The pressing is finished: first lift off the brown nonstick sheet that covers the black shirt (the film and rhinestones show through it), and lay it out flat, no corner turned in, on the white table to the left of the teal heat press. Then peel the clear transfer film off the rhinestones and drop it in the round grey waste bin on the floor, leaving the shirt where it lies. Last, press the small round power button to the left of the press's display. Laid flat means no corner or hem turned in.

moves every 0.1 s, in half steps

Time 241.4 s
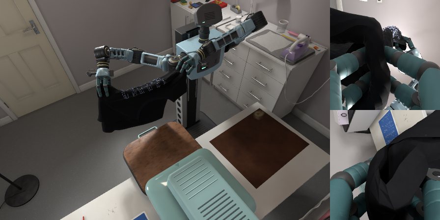C549 R405688451502561421498579561001t518495632i519512632m481510632r481494632e436698549 L505687491420519443484402489000t518500628i519484629m481482630r481500628e618653547

hold
hold
hold
R496504514e500516502 L500510510
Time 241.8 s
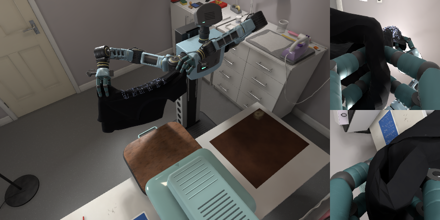C549 R405688451502561421498579561001t518495632i519512632m481510632r481494632e436698549 L505687491420519443484402489000t518500628i519484629m481482630r481500628e618653547

R489514526500502500500e496534498 L496522516
R485526532500504500500e498550500 L494536520e494508484
R485536530e500558498 L494544518e495526470
R487548524500504500500e502570494 L494558514e495538462
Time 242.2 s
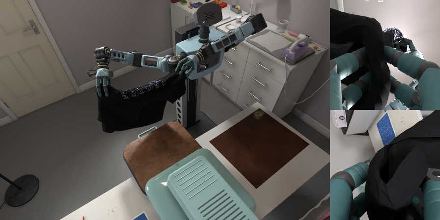C549 R402693455501561421500579561001t518495632i519512632m481510632r481494632e435705549 L504693494420519443484402489000t518500628i519484629m481482630r481500628e618655544

R494560518e504580488 L496568510e495546454
R498570512500502500500e506590480 L500578508e493550452
R500576508500502500500e513596474 L500582506e493556452
R502576504e517594466 L502584504e493558454
